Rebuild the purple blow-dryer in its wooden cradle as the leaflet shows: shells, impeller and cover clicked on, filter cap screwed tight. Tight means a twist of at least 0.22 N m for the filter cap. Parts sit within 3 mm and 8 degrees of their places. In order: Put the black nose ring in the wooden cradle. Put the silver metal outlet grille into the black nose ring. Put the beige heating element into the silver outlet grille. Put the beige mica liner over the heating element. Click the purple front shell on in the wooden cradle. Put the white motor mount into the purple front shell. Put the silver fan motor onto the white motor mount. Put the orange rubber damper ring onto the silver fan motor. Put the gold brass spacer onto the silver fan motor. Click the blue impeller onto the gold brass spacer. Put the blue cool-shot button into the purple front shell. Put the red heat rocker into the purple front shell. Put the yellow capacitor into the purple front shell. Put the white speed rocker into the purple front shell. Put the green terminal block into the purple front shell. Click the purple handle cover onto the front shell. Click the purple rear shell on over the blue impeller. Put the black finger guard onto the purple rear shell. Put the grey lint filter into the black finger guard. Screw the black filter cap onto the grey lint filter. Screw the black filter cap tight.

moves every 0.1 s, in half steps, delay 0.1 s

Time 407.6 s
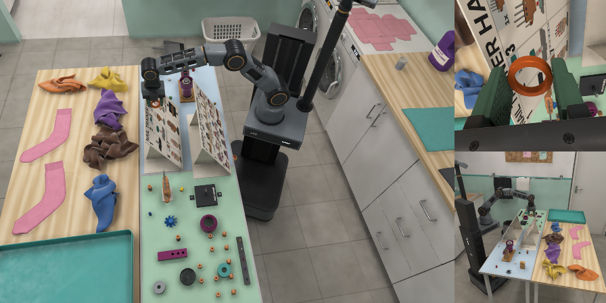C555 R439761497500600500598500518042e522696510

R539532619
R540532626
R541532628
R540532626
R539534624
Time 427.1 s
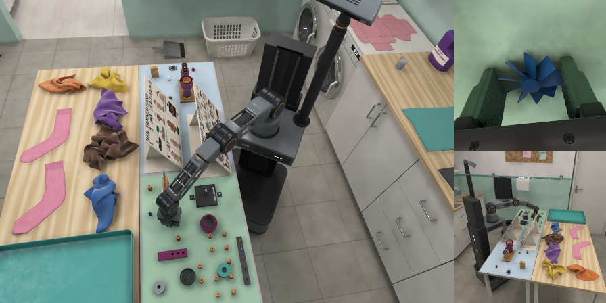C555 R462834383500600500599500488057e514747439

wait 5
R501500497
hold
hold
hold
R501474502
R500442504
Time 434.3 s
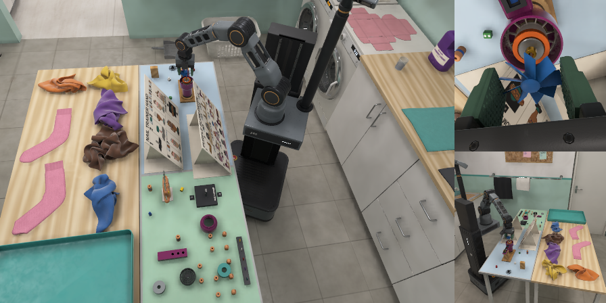C555 R464791577500600500600500500057e528696543

hold
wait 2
R500500500
hold
R500502500
R500504500
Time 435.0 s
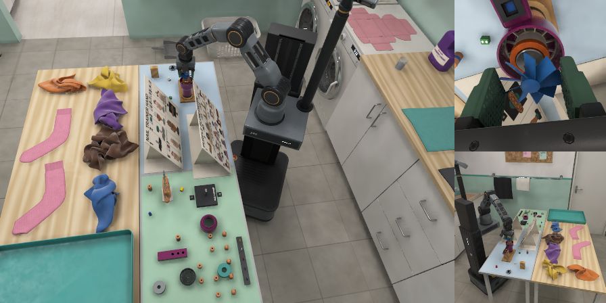C555 R464793577500600500600500500057e527696543

R500508500
R500510500
R500512500
R499512498
R501512497
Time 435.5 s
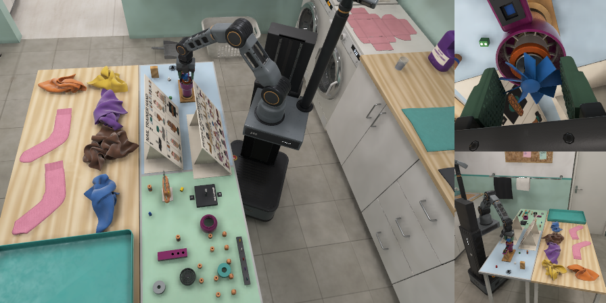C555 R464796577500600500600500500057e526698544

R502512499
R500508500
R500504500
R500500500
hold
hold
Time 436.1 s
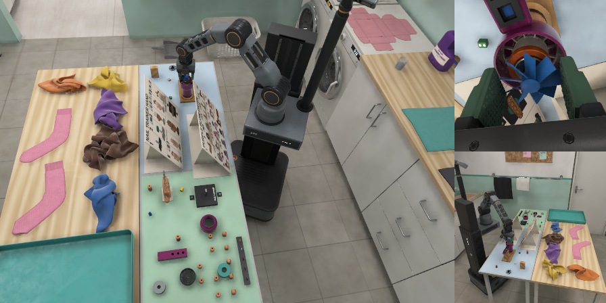C555 R464797577500600500600500500057e526698544

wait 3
R500502500
R500506500
R500510500
R500514500
R500518500
R500522500
R500526500
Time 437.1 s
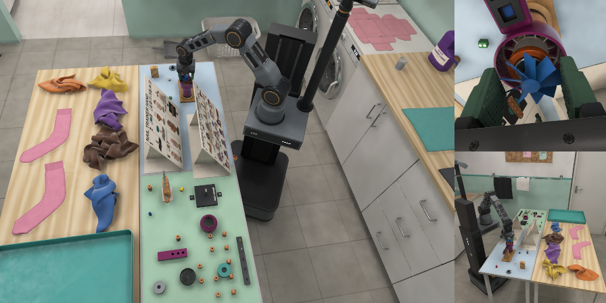C555 R464797577500600500600500500057e525698544

R500530500
R500500500
hold
hold
hold
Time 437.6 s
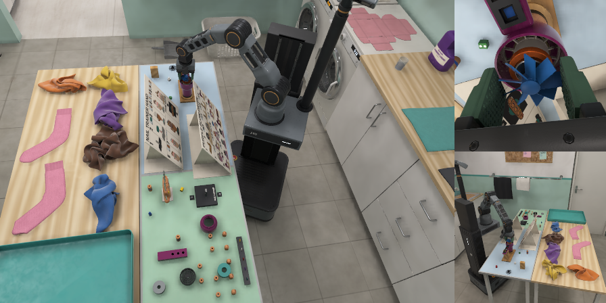C555 R464797577500600500600500500057e526698544

hold
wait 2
R502500499500500500510
R502500499500498500506
hold
hold
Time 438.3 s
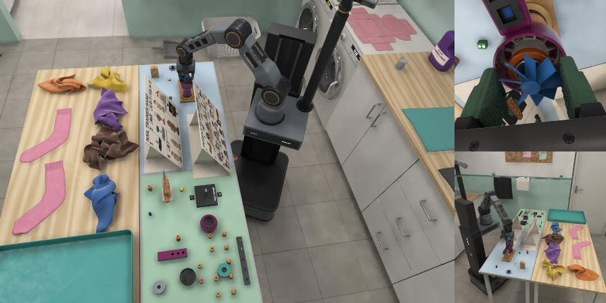C555 R464798577500600500600500500057e526698544

hold
hold
hold
hold
R500484500
R500468500
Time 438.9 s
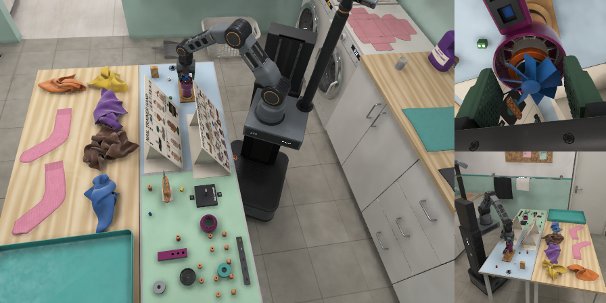C555 R464796577501600500600499500063e526698544

R500464500
R500468500
R500468500
R500468500
R500480500
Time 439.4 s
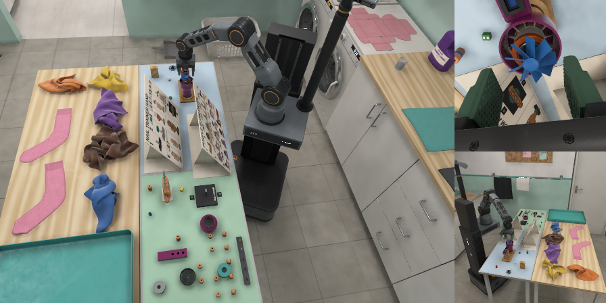C555 R464787577500600500600500501063e529694542

hold
R500500500
hold
B501500500
B509500497
B523500492
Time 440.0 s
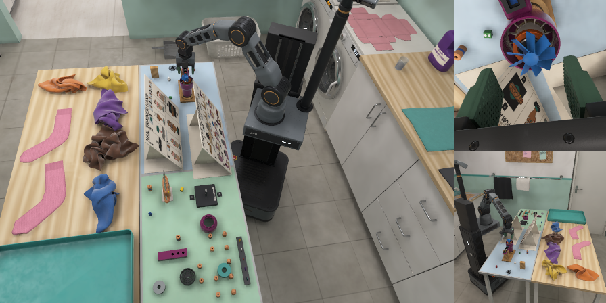C555 R464786576500600500600500500063e529694541

R499500494501500502500 B537500487
B548499484
B555499482
B555499482
B549499485
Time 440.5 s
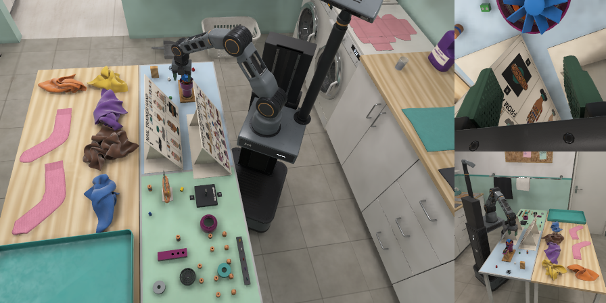C555 R460786560500600500600500495063e524694525

B539499487
B524500493
hold
hold
hold
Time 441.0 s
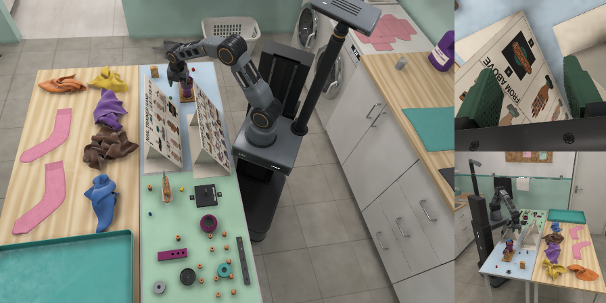C555 R457786551500600500600500492063e519694511

hold
R497492472500498500463
R494484445500494500500
R487472410500490500500
R485466388499488498500
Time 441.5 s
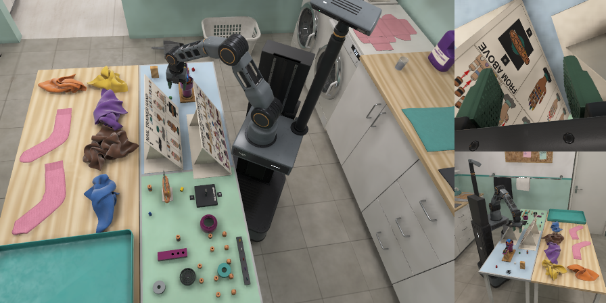C555 R455783540499600500600501496057e520690505

R483462374499488498500
R484462369500486500500
R483460367500486500500
R483460367497486499500
R482460368497486499500
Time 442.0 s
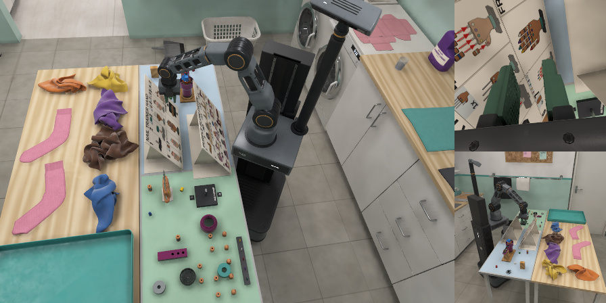C555 R452774509500600501600500507026e524685493

R483462370498486501500
R482460368498486501500
R483462367500486500500
R481468366500486500500
R481476366497486499500
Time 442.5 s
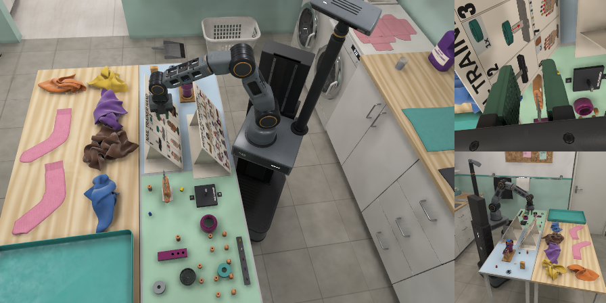C555 R447763471500600501598500521026e526683479

R482486363497486499500
R481498362500486500500
R482514363500486500500
R482530368498486501500
R484552376497486499500
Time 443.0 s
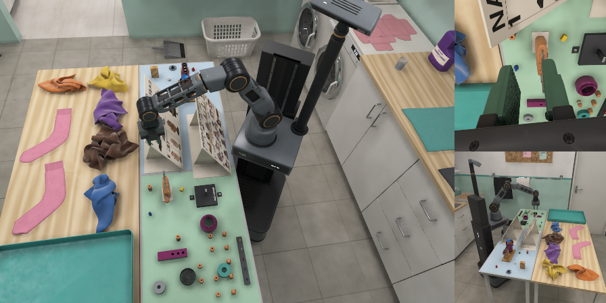C555 R443763438500600501595500533026e520688468

R483568383497488499500
R482580386498488501500
R484584394498488501500
R489594413498490501500
R491608435498494501500
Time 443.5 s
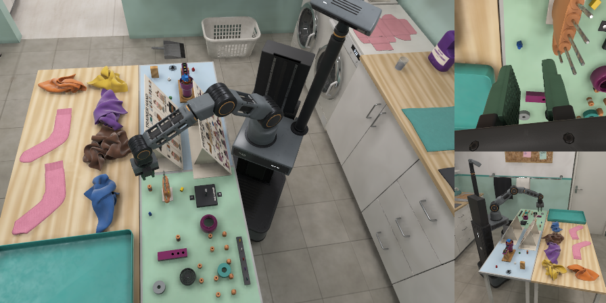C555 R439782409501600500590499543026e509705452

R490622449498496501500
R491628455498496501500
R492626459500496500500
R494616462501496502500
R494590471499496503500
